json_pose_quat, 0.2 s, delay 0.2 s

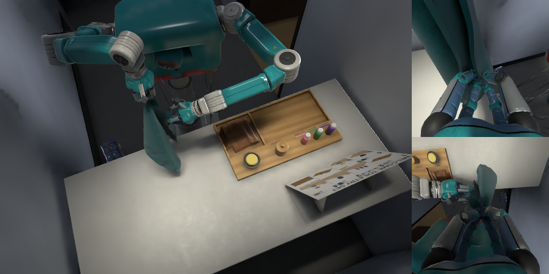R 426 -86 560, 1 1 -100, -60 -80 -1, 3, tips 0 -5 124, 8 0 124, 0 12 125, -8 0 124. L 396 -54 341, -8 -87 -48, -73 -28 62, 0, tips 0 9 124, 7 0 124, 0 -4 127, -7 0 125. Base. Camera 993 62 1355, -44 1 -90, 16 99 -6
{"right": {"position": [0.426, -0.086, 0.560], "rotation": [0.005, -0.948, 0.319, -0.003], "gripper": 0.003, "thumb": [0.000, -0.005, 0.124], "index": [0.008, 0.000, 0.124], "middle": [0.000, 0.012, 0.125], "ring": [-0.008, 0.000, 0.124]}, "left": {"position": [0.396, -0.054, 0.341], "rotation": [0.479, 0.781, -0.364, 0.170], "gripper": 0.000, "thumb": [0.000, 0.009, 0.124], "index": [0.007, 0.000, 0.124], "middle": [0.000, -0.004, 0.127], "ring": [-0.007, 0.000, 0.125]}, "base": [0.000, 0.000, 0.000]}

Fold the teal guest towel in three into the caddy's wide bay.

{"right": {"position": [0.426, -0.086, 0.548], "rotation": [0.005, -0.948, 0.318, -0.003], "gripper": 0.000, "thumb": [0.000, 0.016, 0.111], "index": [-0.017, 0.000, 0.106], "middle": [0.000, -0.018, 0.105], "ring": [0.017, 0.000, 0.105]}, "left": {"position": [0.398, -0.034, 0.356], "thumb": [0.000, -0.009, 0.112], "index": [-0.018, 0.000, 0.107], "middle": [0.000, 0.027, 0.107], "ring": [0.019, 0.000, 0.105]}}
